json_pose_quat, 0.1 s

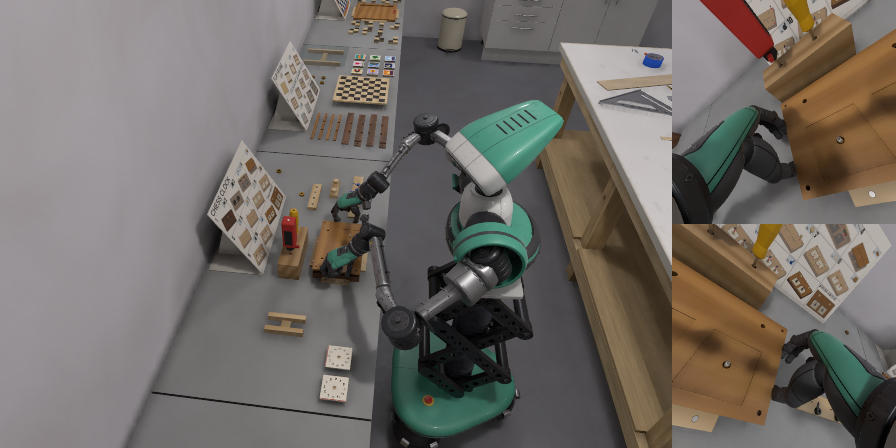R 467 -180 918, 1 -1 -100, 99 -12 1, 45, tips 15 17 124, 23 77 125, 7 77 125, -10 40 66, -21 39 60. L 465 78 916, 0 3 -100, -99 -14 0, 45, tips 14 -17 125, 24 -77 125, 6 -77 125, -10 -40 66, -21 -39 60. Base. Camera 334 1166 2155, 9 -73 -68, -99 -13 1
{"right": {"position": [0.467, -0.180, 0.918], "rotation": [0.005, 0.748, 0.664, 0.000], "gripper": 0.045, "thumb": [0.015, 0.017, 0.124], "index": [0.023, 0.077, 0.125], "middle": [0.007, 0.077, 0.125], "ring": [-0.010, 0.040, 0.066], "little": [-0.021, 0.039, 0.060]}, "left": {"position": [0.465, 0.078, 0.916], "rotation": [0.009, -0.755, 0.656, 0.010], "gripper": 0.045, "thumb": [0.014, -0.017, 0.125], "index": [0.024, -0.077, 0.125], "middle": [0.006, -0.077, 0.125], "ring": [-0.010, -0.040, 0.066], "little": [-0.021, -0.039, 0.060]}, "base": [0.000, 0.000, 0.000]}

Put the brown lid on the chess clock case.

{"right": {"position": [0.464, -0.168, 0.914], "rotation": [0.000, 0.742, 0.671, 0.005], "gripper": 0.047, "thumb": [0.028, 0.015, 0.124], "index": [0.027, 0.076, 0.125], "ring": [-0.010, 0.040, 0.065], "little": [-0.021, 0.039, 0.059]}, "left": {"position": [0.463, 0.067, 0.913], "rotation": [0.006, -0.750, 0.661, 0.004], "gripper": 0.046, "thumb": [0.032, -0.016, 0.124], "index": [0.028, -0.076, 0.125], "ring": [-0.010, -0.040, 0.065]}}
